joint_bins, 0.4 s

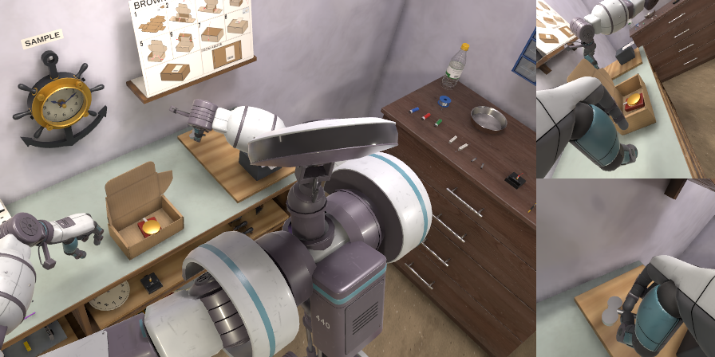R joints 63 35 -51 93 15 -97 100, 806 -262 94, 17 7 -98, 49 -87 2, 0, tips 24 45 133, 28 66 136, 9 55 81. L joints 58 69 -55 108 111 -52 -60, 578 274 124, 4 -17 -98, -21 96 -18, 16, tips 22 -33 153, 23 -83 154, 8 -55 93. Torso joints 517. Base. Camera -292 508 1367, 47 -49 -74, -63 -77 11

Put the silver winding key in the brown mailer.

121 151 116 176 136 149 92 0 128 128 128 128 128 128 128 128 128 128 128 128 128 128 128 128 35 128 128 128 128 128 128 128 128 128 128 128 128 128
